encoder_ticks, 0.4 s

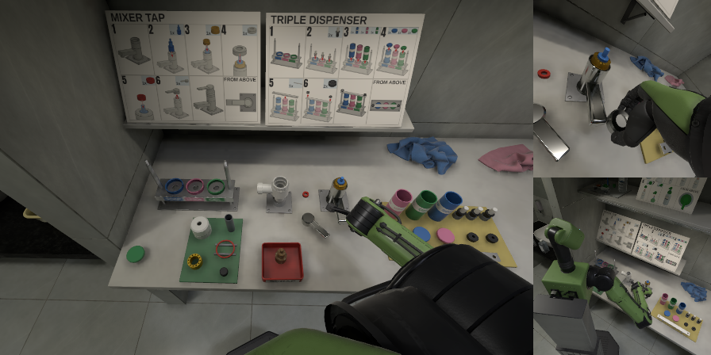R joints -23 41 109 -75 80, 332 -439 77, -3 -2 -100, 49 -87 1, 42, tips 15 19 124, 24 76 125, 7 75 125, -10 44 56. Torso joints 880. Base. Head -25 53. Camera 117 -32 787, 55 -25 -80, -42 -91 0
1791,2512,3286,1194,2960,42,15,19,124,24,76,125,7,75,125,-10,44,56,880,0,0,2048,1764,2650

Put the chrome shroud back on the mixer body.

1941,2521,3350,962,2949,27,18,56,112,22,56,121,6,57,120,-10,44,56,880,0,0,2048,1764,2650
